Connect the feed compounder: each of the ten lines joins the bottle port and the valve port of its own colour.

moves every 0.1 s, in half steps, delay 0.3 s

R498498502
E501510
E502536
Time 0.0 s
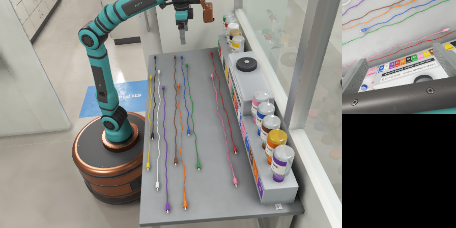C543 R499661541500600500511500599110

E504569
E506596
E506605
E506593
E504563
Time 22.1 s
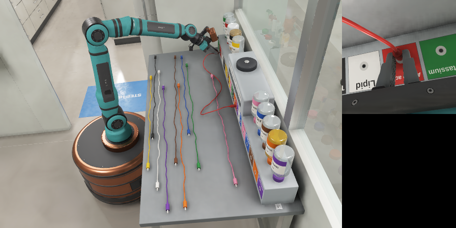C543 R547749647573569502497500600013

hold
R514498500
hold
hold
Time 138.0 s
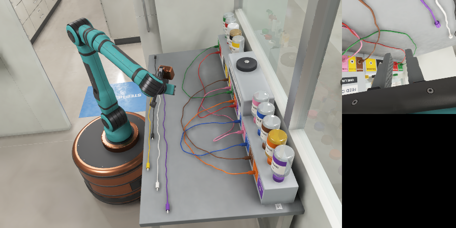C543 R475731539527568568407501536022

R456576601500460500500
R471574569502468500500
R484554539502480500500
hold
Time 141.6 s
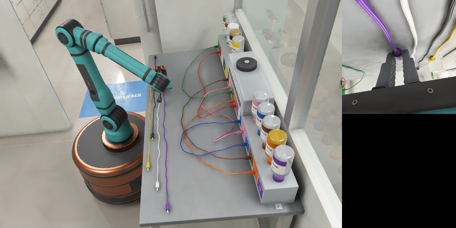C543 R461759583496568573400500495013

R541416490500522500500
R575408480500538500500
R604414472500550500500
R630432461500560498500
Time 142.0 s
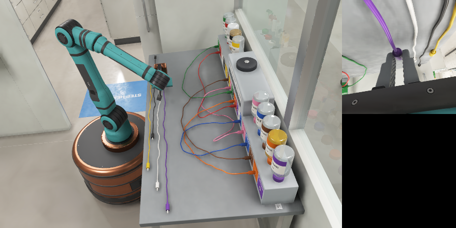C543 R463754582499568573400500498013

R644452454500566498500
R650472447500568498500
R652484442501570498500
R649490427501570497500
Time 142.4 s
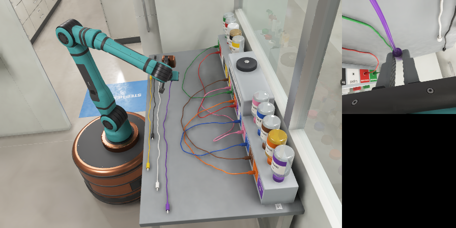C543 R479741578517569571403499524013

R643494411499568498500
R632494391499566498500
R620496374499564498500
R604496359499560499500
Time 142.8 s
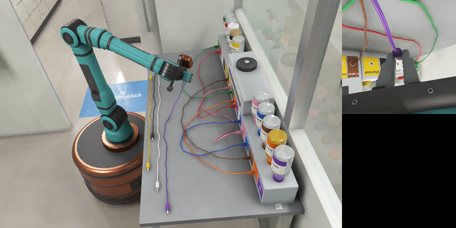C543 R503738568542568560418499558013

R589496348497558497500
R578498343497554498500
R570500338498552499500
R569504337498552499500
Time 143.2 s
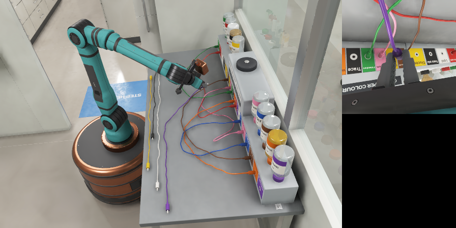C543 R524738545561569540445499584013

R568512344498554499500
R570530375498554499500
R569548412498552499500
R560556452498540498500
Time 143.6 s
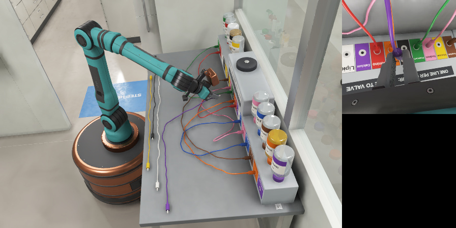C543 R536739520569569522471499596013

R548550479498526498500
R529534495
R514518499498506500500
hold
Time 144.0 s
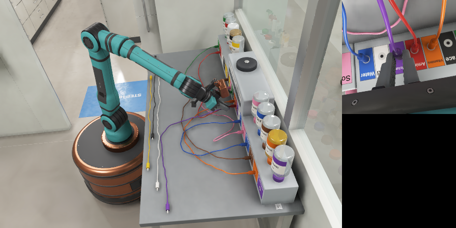C543 R545745509573568506493499600013

hold
hold
hold
hold
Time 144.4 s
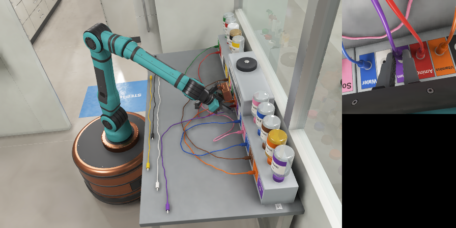C543 R548749508573568502497500600013

R498498504
hold
hold
R500496504
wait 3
R504496502
R510496502
R518498503
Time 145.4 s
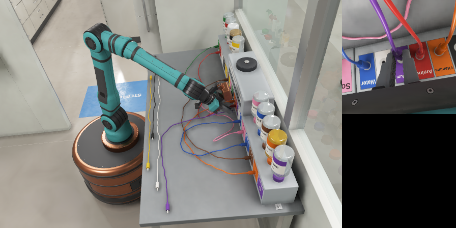C543 R548749509573568502497500600013

R522498503
R526498503
R526496503
R524496503
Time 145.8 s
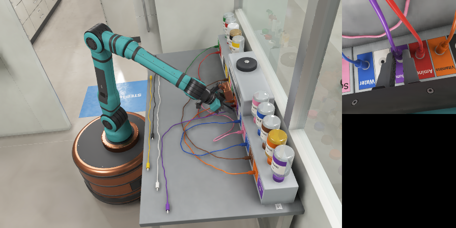C543 R550749509573568502497500600013

R522496503
hold
hold
hold
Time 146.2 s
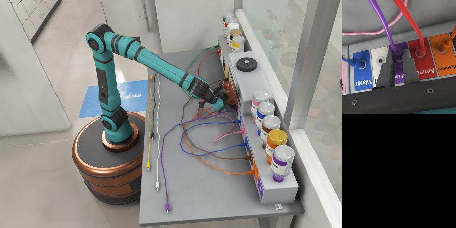C543 R553749509572569503497500600013

R502498500
R498498502
R496498502
hold
R496496502
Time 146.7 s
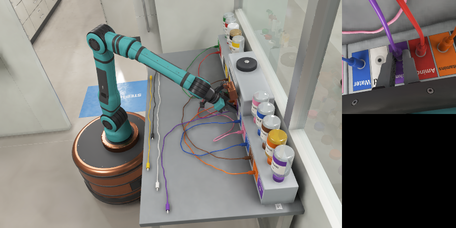C543 R554749509572569502497500600013

hold
hold
R498496502500500500510
R498496502500500500509
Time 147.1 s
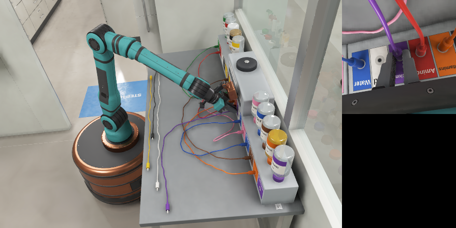C543 R554749509573568502497500600013

hold
hold
hold
hold
R492490502
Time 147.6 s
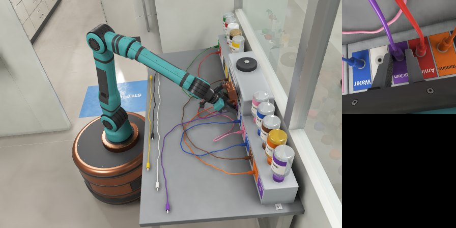C543 R554749509573568502497500600022

R482478501500502500500
R460460501500506500500
R432444500500510500500
R404430498500516500500
R380418493500522500500
R366418474500530500500
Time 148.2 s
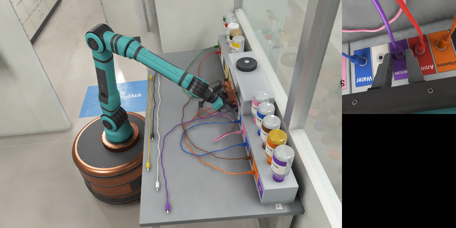C543 R550745509573568501499500600022

R362430446498538500500
R366446413498546500500
R377462386500552500500
R387474366500554500500
